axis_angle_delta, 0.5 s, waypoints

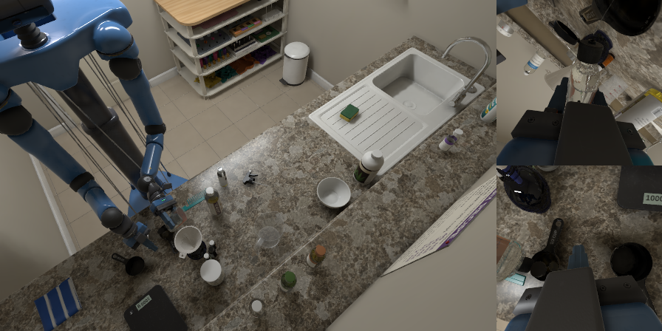R 591 -92 60, 52 21 -83, 37 -93 0, 0. L 585 41 122, 98 7 -17, -16 81 -57, 41. Base. Camera 1103 79 1215, -43 28 -86, 61 79 -4

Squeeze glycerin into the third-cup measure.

right position: 0.0 0.0 0.1; gripper: 0.0
left position: -0.1 0.0 0.0; rotation: -0.92 -0.37 0.10 0.1; gripper: 3.8
